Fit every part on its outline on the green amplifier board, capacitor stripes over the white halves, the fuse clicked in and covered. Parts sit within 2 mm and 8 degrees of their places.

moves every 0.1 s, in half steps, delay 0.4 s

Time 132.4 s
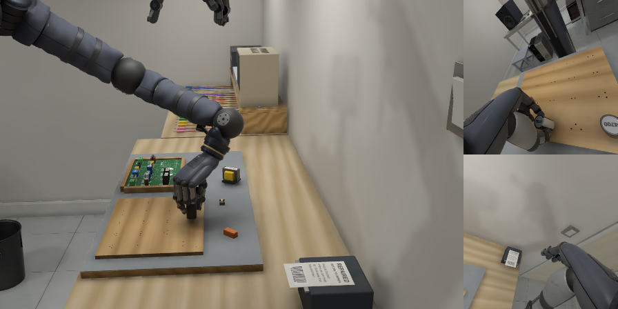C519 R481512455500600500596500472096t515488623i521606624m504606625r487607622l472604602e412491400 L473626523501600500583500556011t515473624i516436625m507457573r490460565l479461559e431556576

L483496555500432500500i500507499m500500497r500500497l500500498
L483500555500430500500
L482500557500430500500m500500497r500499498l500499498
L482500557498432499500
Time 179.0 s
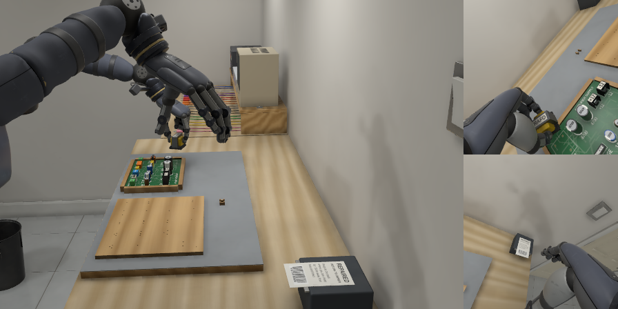C519 R481560455500600500596500472096t515488623i521606624m504606625r487607622l472604602e412538400 L455615616500600500402500521018t515477624i515432625m507456563r490458556l478459551e355546622

L491518510500486500500e548436479
L491522510500488500500e543458484
L492534506500492500500
L495538503502496501500
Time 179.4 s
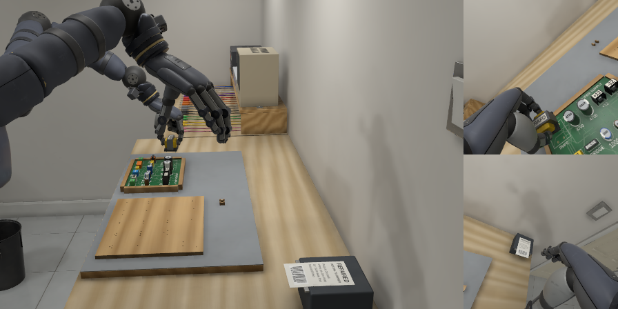C519 R481560455500600500596500472096t515488623i521606624m504606625r487607622l472604602e412538400 L451618619500600500400500503018t515477624i515432625m507456563r490458556l478459551e361526617

L498526499
L500510500
hold
L498498499
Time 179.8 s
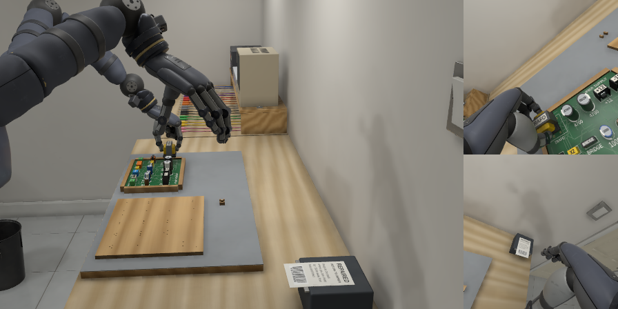C519 R481560455500600500596500472096t515488623i521606624m504606625r487607622l472604602e412538400 L449625620499600500400499497018t515477624i515432625m507456563r490458556l478459551e370521615

hold
hold
L500500500498500499500
L501502498498502499500
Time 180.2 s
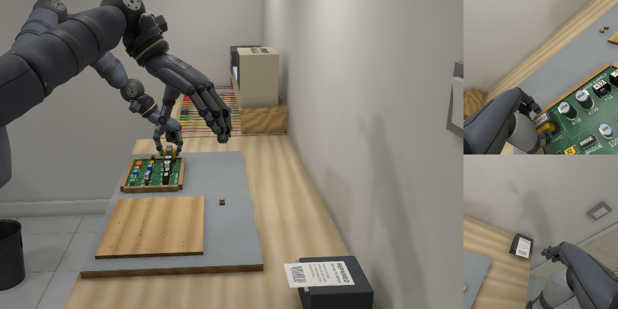C519 R481560455500600500596500472096t515488623i521606624m504606625r487607622l472604602e412538400 L449627620499600501400499497018t515477624i515432625m507456563r490458556l478459551e372521615

L499504498t501474492r499499499l500499499e497508503
L498504499e504502501
L498504499e506500500
L500504500e506500500
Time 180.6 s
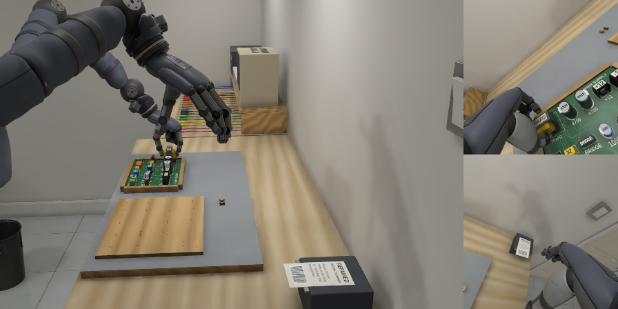C519 R481560455500600500596500472096t515488623i521606624m504606625r487607622l472604602e412538400 L450627620500600500400500498018t515477624i515432625m507456563r490458556l478459551e370522616

Le504502501
L500500500
hold
hold
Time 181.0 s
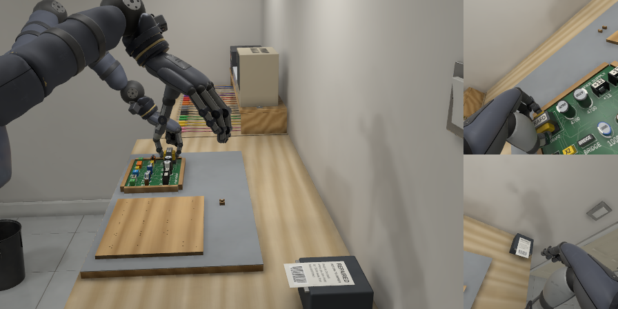C519 R481560455500600500596500472096t515488623i521606624m504606625r487607622l472604602e412538400 L449629620499600500400499498018t515477624i515432625m507456563r490457556l478458551e371523616

L499502498t501480495i504520494
L499506498502498501500t500493499i501507499
Lt500501500i500499500
L500502500500498500500t500502500i499498500
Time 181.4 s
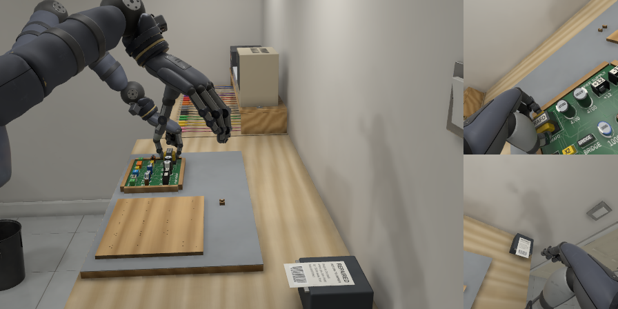C519 R481560455500600500596500472096t515488623i521606624m504606625r487607622l472604602e412538399 L449629620500600500400500498018t515477624i515432625m507456563r490457556l478458551e372523616

L500502500t501503500i500497500
Lt501503500i500496500
L498498499t500504500i500495500m500501505r500502504l501502503
L500490500t500502500m500500506r500501503l500501503
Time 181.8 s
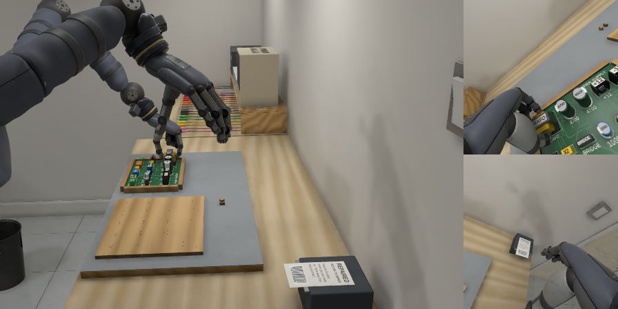C519 R481560455500600500596500472096t515488623i521606624m504606625r487607622l472604602e412538399 L449630620500600500400500496021t514479624i515430626m507456563r490457556l478458551e374521616

L500476500m500500506r500502506l501502506e487488494
L500460500t500502500i500497500m500500506l500501504e481476488
L498438499t500506500i500494500e475464480
L494420498m499500503r500500502l500500502e465452470
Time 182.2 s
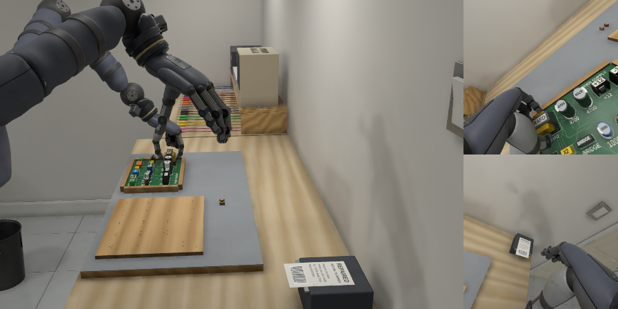C519 R481560455500600500596500472096t515488623i521606624m504606625r487607622l472604602e412538399 L449629620500600500400500496027t515483624i514425626m507456567r490459558l478459553e374521615

L478408495r500500502l501500502e448448463
L460404494m500500501r500500502e427450457
L440412492r500500502l501500501e412460454
L430426489498500499500e400480459
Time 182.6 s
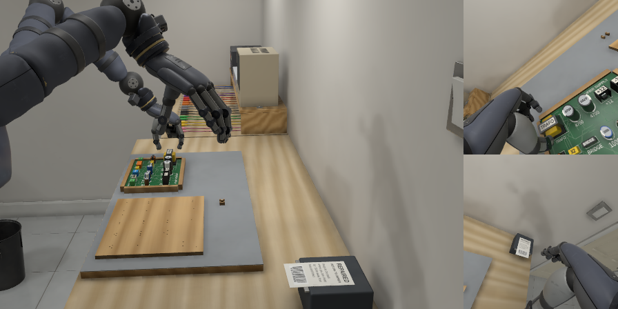C519 R481560455500600500596500472096t515488623i521606624m504606625r487607622l472604602e412538400 L449617620500600500400500496034t515487624i514419626m506456573r490460563l478460557e369514611

L438450490r500500501e395520482
L454472492498502499500e390578512
L467486498e399610528
L478492504e435592522
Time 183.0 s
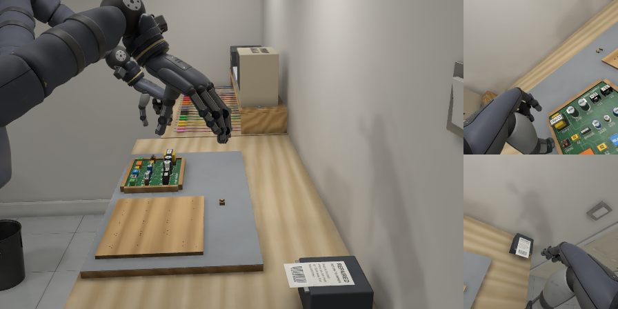C519 R481560455500600500596500472096t515488623i521606624m504606625r487607622l472604602e412538400 L438598618500600500400500496036t515489624i514419626m506456574r490460565l479461559e350505602

L489496503501498502500e471552512
Le490522505
L501498496
hold
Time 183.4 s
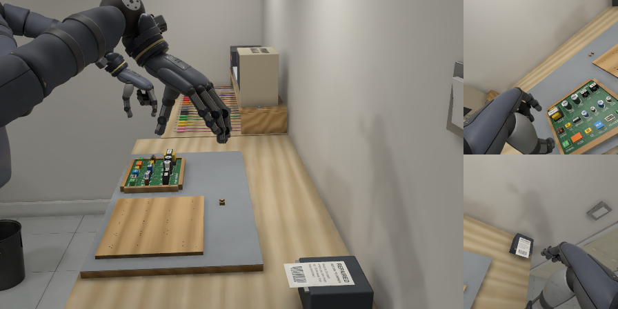C519 R481559455500600500596500472096t515488623i521606624m504606625r487607622l472604602e412538400 L429594617501600499400501497036t515489624i514419626m506456574r490460566l479461559e330523605

hold
hold
hold
hold
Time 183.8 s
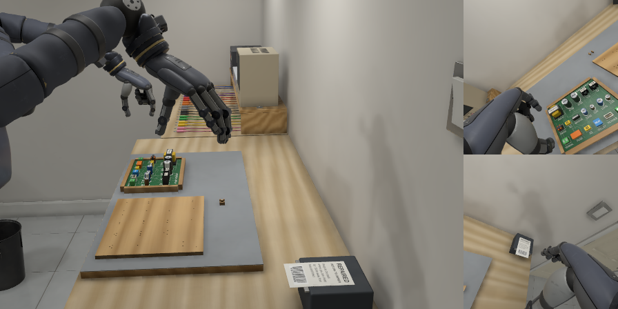C519 R481560455500600500596500472096t515488623i521606624m504606625r487607622l472604602e412538400 L429594617500600500400500496036t515489624i514419626m506456574r490460566l479461559e329526605

hold
R500500500
hold
hold
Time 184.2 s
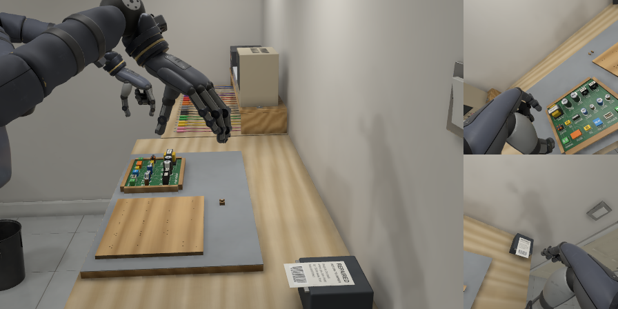C519 R481560455500600500596500472096t515488623i521606624m504606625r487607622l472604602e412538400 L429594617500600500400500496036t515489624i514419626m506456574r490460566l479461559e329526605

hold
hold
hold
hold
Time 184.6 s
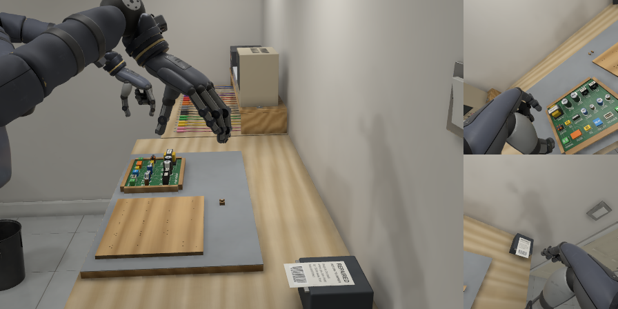C519 R481560455500600500596500472096t515488623i521606624m504606625r487607622l472604602e412538400 L429594617500600500400500496036t515489624i514419626m506456574r490460566l479461559e329526605

hold
hold
hold
hold
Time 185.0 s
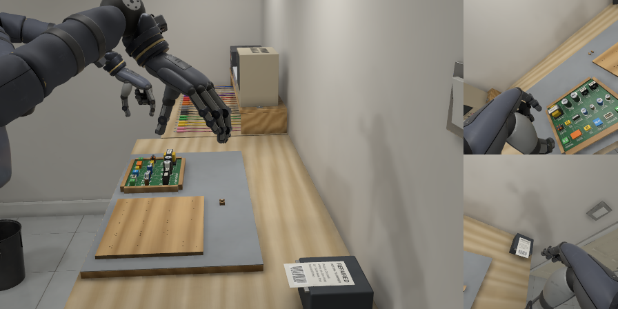C519 R481560455500600500596500472096t515488623i521606624m504606625r487607622l472604602e412538400 L429594617500600500400500496036t515489624i514419626m506456574r490460566l479461559e329526605

done
